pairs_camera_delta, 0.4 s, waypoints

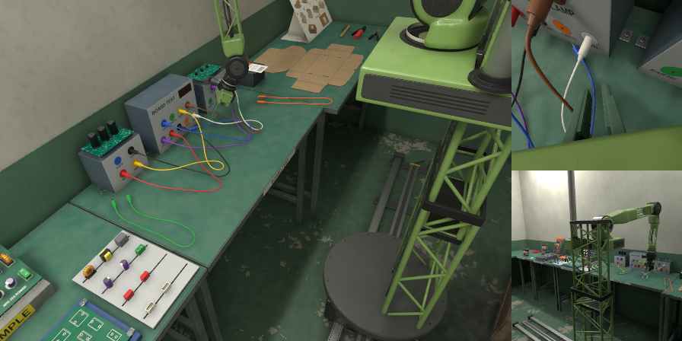R -176 -226 1422, -45 73 52, -17 -64 75, 19. Base. Camera 790, -5 -75 -65

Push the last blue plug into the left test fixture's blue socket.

position x=-2 y=+3 z=+1 rotation rx=-0.3 ry=-0.2 rz=-0.3 | base forward=+0 left=+0 turn_left=+0.0
